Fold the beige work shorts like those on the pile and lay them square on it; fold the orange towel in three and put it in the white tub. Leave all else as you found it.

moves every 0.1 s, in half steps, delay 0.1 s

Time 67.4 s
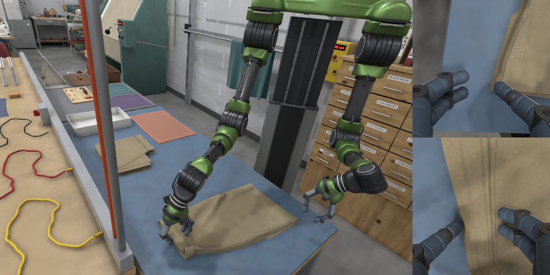C528 R494679397509599507579489561041t500470646i512528647m488528647e542603479 L616657411473596496432484571030t500524645i512477646m488477646e667614484

R509504510t500505500i500495500m500494500
R509504510t500505500i500495500m500494500
R511504509t500505500i500495500m500494500
R511504509t500505500i500495500m500494500
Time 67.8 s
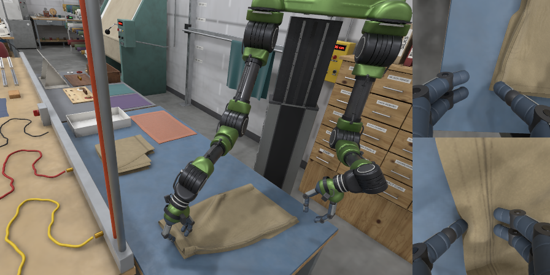C528 R495679398509599507579489561031t500475646i512523647m488522647e542603480 L616657411473596496432484571030t500524645i512477646m488477646e667614484

Rt500505500i500495500m500494500
R508504508t500505500i500495500m500493499
R508504508t500505500i500495500m500493499
R509504510t500506500i500494500
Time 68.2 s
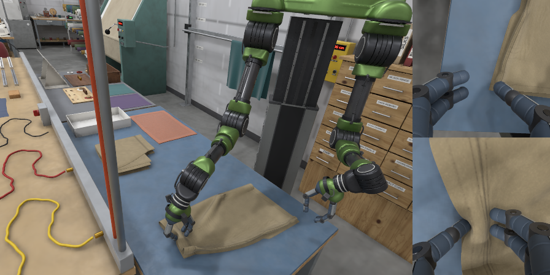C528 R496679398509599507579489561022t500479646i512518647m488517647e543604481 L616657411473596496432484571030t500524645i512477646m488477646e667614484

R509504510t500506500i500494500m500494500
R508504508t500506500i500494500m500494500
R508504508t500506500i500494500m500494500
R508504508t500507499i500494499m500494499
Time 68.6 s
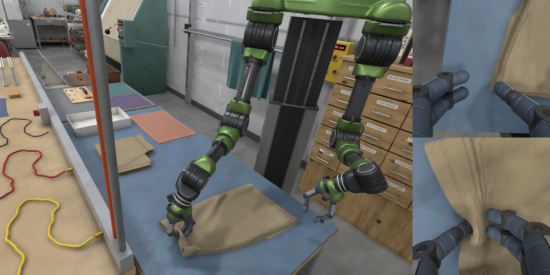C528 R497679399509599507579488561012t500484646i512513647m488512647e544605482 L616657411473596496432484571030t500524645i512477646m488477646e667614484

Rt500507499i500493499m500493499
Rt500503499i500493499m500493499
Rm500498500
Rt500509497i500494498m500494498
Rt500519492i500488494m500488494
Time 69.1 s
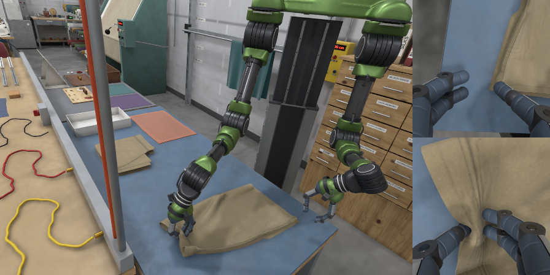C528 R498679400509599507579488561008t500484647i512510648m488509648e544605483 L616657411473596496432484571030t500524645i512477646m488477646e667614484

Rt500527486i500482490m500481490
Rt500528485i500480490m500480490
Rt500526486
Ri500481491
R501506504
hold
R501504504
R504494505
R506482507499500502500
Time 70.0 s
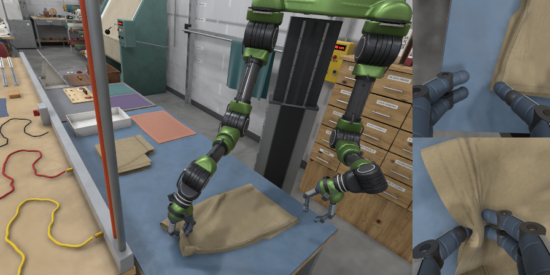C528 R498679400509599507579488561004t500488646i512509646m488508647e544605482 L616657411473596496432484571030t500524645i512477646m488477646e667614484

R509468510497498505500
R514458513496498507500
R516450514494500508500
R519446516494500508500
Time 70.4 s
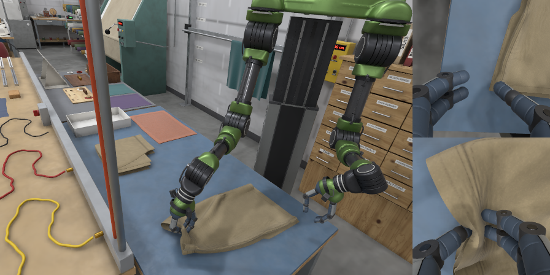C528 R499674401507600506578491561003t500488645i512509646m488508647e546607486 L615657411473596496432484571030t500524645i512477646m488477646e667614484

R521444517493500506500
R524442520493500506500
R529442521494500508500
R532442526494500508500
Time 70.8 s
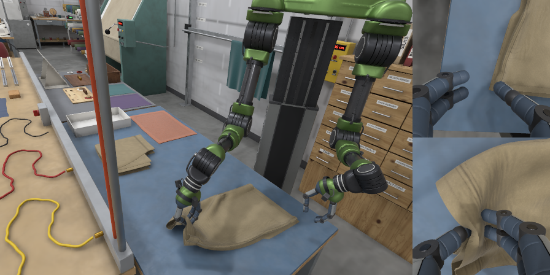C528 R502665403503600502579497562003t500488645i512508646m488508647e550609491 L616657411473596496432484571030t500524645i512477646m488477646e667614484

R537440529494500508500
R540440532494500508500
R545442535494500508500
R548444537494500508500
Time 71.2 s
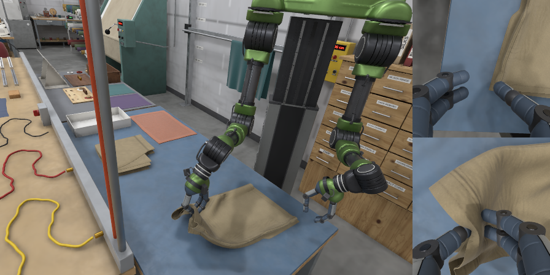C528 R508656408498600498579503562003t500488645i512508646m488508647e554612498 L616657411473596496432484571030t500524645i512477646m488477646e667614484

R552446539494500508500
R553448541494500508500
R556452545494500508500
R558456546494500508500
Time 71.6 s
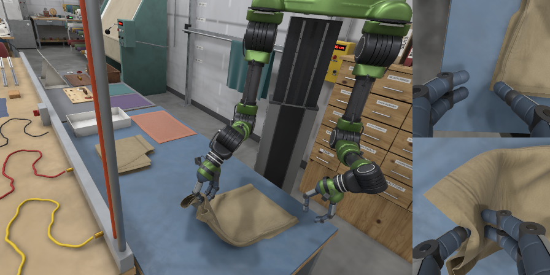C528 R516648414493600495578509561003t500488645i512508646m488508647e558614507 L616657411473596496432484571030t500524645i512477646m488477646e667614484

R560460545494500508500
R561462547494500508500
R558466546494500508500
R558472546495500505500
